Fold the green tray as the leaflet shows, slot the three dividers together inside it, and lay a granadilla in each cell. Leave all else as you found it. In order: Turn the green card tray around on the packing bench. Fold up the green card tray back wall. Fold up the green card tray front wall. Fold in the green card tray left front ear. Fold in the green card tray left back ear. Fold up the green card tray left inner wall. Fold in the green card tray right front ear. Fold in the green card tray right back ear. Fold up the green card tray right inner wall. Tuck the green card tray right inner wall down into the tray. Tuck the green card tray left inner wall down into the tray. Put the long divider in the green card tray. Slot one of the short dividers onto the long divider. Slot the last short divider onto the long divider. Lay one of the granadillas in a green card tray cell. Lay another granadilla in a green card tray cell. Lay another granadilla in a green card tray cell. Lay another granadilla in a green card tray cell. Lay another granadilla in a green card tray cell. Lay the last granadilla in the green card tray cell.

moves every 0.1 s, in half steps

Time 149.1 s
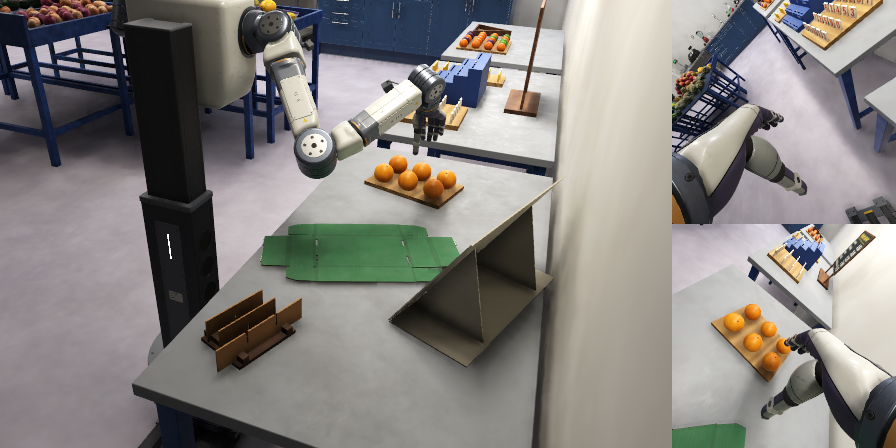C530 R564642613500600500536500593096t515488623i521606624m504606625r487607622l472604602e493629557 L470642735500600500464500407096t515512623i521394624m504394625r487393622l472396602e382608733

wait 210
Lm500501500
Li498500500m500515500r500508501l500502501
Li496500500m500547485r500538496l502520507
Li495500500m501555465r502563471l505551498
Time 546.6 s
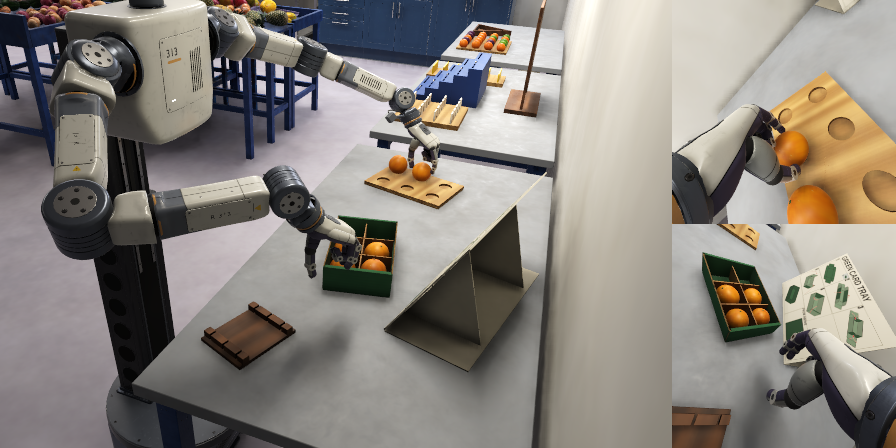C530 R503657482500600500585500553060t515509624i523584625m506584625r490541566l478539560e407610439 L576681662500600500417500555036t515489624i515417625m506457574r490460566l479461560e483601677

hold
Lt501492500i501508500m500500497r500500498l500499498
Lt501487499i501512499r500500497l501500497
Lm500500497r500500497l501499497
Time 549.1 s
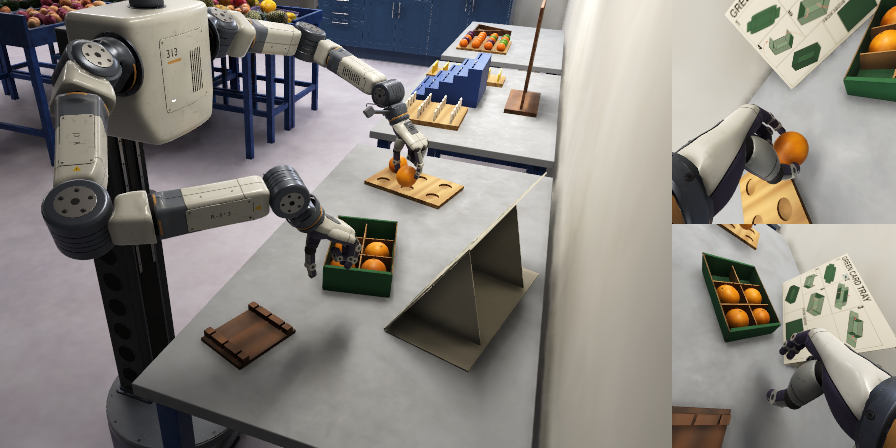C530 R503657482500600500585500553060t515509624i523584625m506584625r490541566l478539560e407610439 L556662608500600501428499569033t515486624i515421625m506456563r490458556l478458551e482592681

L452504377498512500500
L451506375500512500500
L452506377500512500500
L450504377500512500500
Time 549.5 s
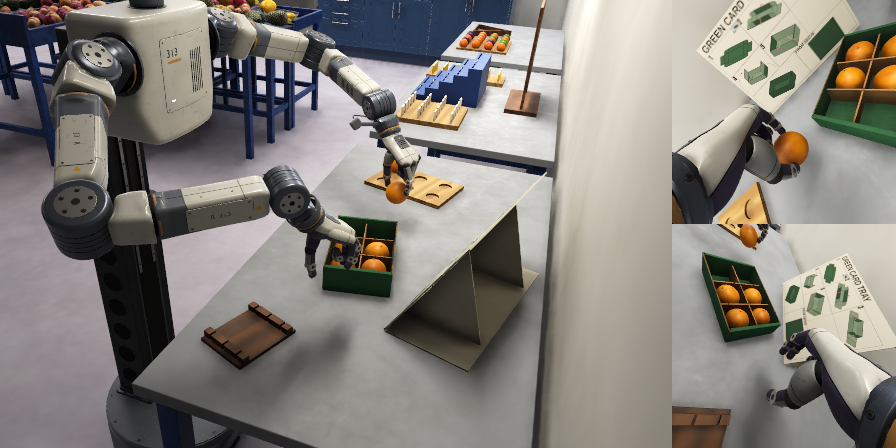C530 R503657482500600500585500553060t515509624i523584625m506584625r490541566l478539560e407610439 L546663584500600500434500575033t515486624i515421625m506456563r490458556l478458551e490597671

L452504383500510500500
L457504392500510500500
L466502413500508500500
L475502436498506500500e519510458
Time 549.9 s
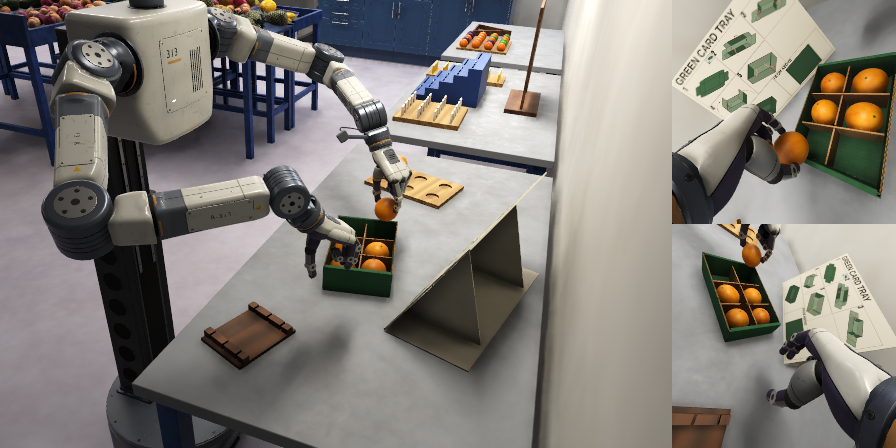C530 R503657481500600500585500553060t515509624i523584625m506584625r490541566l478539560e407610439 L538664563500600501439499579033t515486624i515421625m506456563r490458556l478458551e496603659

L484500462498504500500
L492500483
L498500496
hold
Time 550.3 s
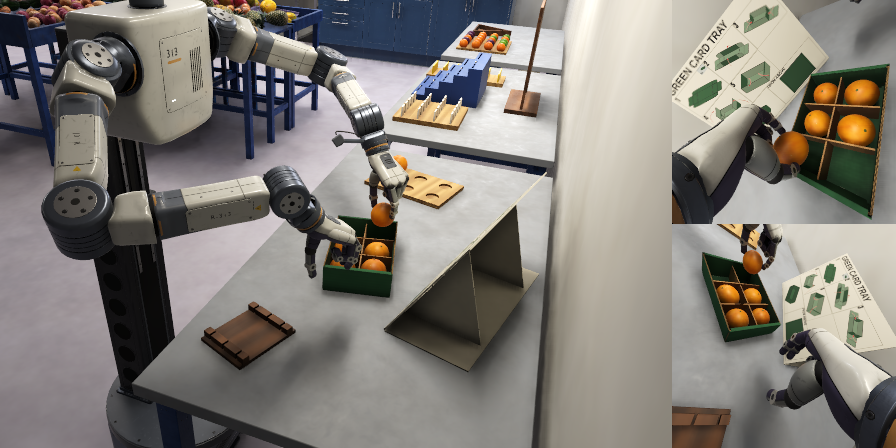C530 R503657482500600500585500553060t515509624i523584625m506584625r490541566l478539560e407610439 L536664557500600500440500580033t515486624i515421625m506456563r490458556l478458551e498603656

hold
hold
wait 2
L500510500
L502524502
